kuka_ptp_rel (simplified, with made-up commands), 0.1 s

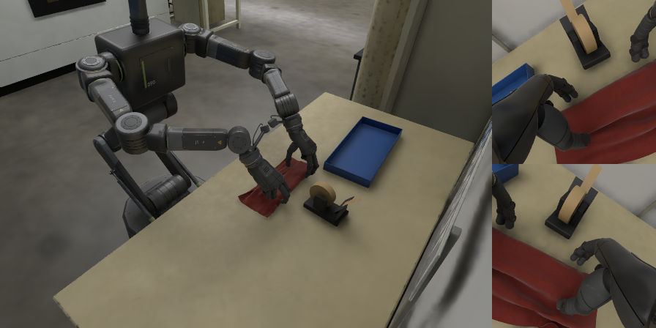R joints 85 18 -83 59 59 -56 51, 697 -70 832, -2 18 -98, 100 0 -2, 69, tips 15 5 124, 24 89 125, 7 89 125, -10 41 66, -22 39 60. L joints 85 19 -83 61 60 -56 50, 695 82 832, -2 -18 -98, -100 0 2, 64, tips 15 -7 124, 24 -86 126, 6 -87 125, -10 -40 66, -21 -39 59. Torso joints 224. Base. Camera 1105 -717 1592, -48 60 -64, 78 63 0

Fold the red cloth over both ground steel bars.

R: PTP_REL {A1 -0.65, A2 -0.12, A3 -0.06, A4 -0.28, A5 -0.46, A6 0.59, A7 0.10}
R: GRIP(68.9)
L: PTP_REL {A1 -0.59, A2 -0.09, A3 -0.06, A4 -0.31, A5 -0.37, A6 0.58, A7 0.01}
L: GRIP(64.5)
